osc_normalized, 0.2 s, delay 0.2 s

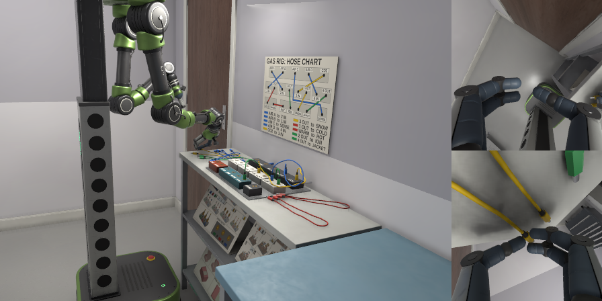R 419 126 875, -45 44 -78, -87 -41 27, 3, tips 0 -10 130, 12 13 132, -12 7 129. L 356 337 1060, 10 33 -94, 49 -84 -24, 17, tips 0 17 129, 12 -16 131, -12 -16 131. Base. Camera -228 -1627 1334, 41 88 -24, 91 -41 3

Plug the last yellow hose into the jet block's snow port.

[0.001, -0.003, -0.057, 0.000, 0.000, 0.000, 1.00, 0.000, 0.000, 0.000, 0.000, 0.000, 0.000, 0.000, 0.000, 0.000, 0.000, 0.000, 0.000, 0.000, 0.000, 0.000, 0.74, 0.000, 0.000, 0.000, 0.000, 0.000, 0.000, 0.000, 0.000, 0.000, 0.000, 0.000, 0.000]
